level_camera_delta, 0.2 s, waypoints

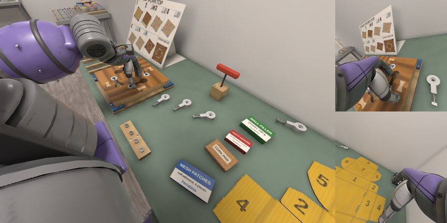R 386 98 -310, 0 100 0, 89 0 45, 96, tips 15 -12 123, 21 106 124, 4 106 125, -13 107 122. L -126 299 431, 14 99 3, -9 4 -100, 58, tips 15 -10 124, 23 -83 126, 7 -84 126, -10 -41 66. Base. Head 53 49. Camera 382, 0 76 66, 100 0 0

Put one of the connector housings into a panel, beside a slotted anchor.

R500501500t500500500i500500500m500500500r500500500 L533502490500536502501t500500500i500500500m500500500r500500499 B500500500 E499500
